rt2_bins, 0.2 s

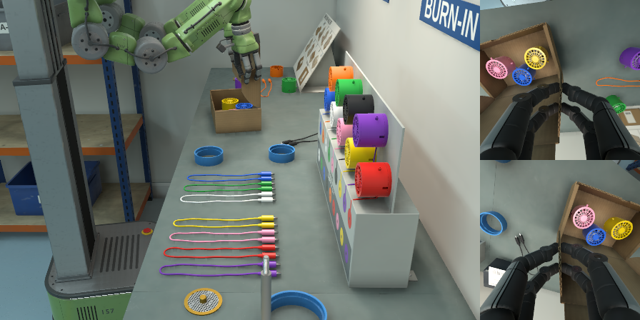R 551 -132 188, 17 4 -98, -28 96 -1, 0, tips 18 -6 146, 18 7 146, -18 7 145, -18 -6 146. L 556 111 189, 17 -5 -98, 31 95 0, 0, tips 18 7 146, 18 -6 146, -18 -7 146, -18 6 147. Base. Camera 289 -1610 608, 13 89 -43, 99 -16 -2

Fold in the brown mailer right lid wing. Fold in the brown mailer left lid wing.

0 127 132 128 128 128 101 255 128 128 128 128 128 128 128 128 128 128 128 128 127 124 128 129 128 155 255 128 128 128 128 128 128 128 128 128 128 128 128 128 128 128
